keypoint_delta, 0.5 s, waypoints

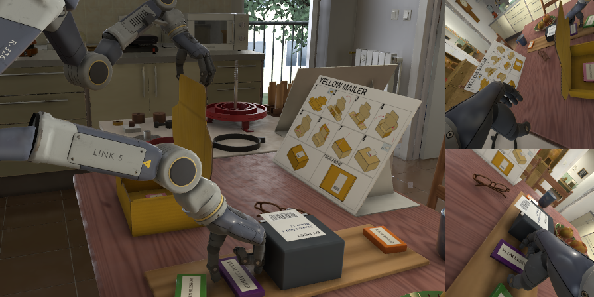R 31 441 715, 0 100 0, 94 0 35, 41, tips 15 8 124, 15 86 125, 6 44 74, -10 40 66, -22 39 59. L -83 214 1311, -3 100 2, -88 -4 47, 47, tips 15 -16 124, 21 -78 125, 4 -78 125, -13 -78 122, -28 -80 110. Base. Camera 1219, 0 30 96, 100 -1 0

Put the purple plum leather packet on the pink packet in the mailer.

R500502499507500503492500498t500505500i500494500m500500500r500500499l500501500 L500500500t500500500i500500500m500500500r500500500l500500500 B500500500
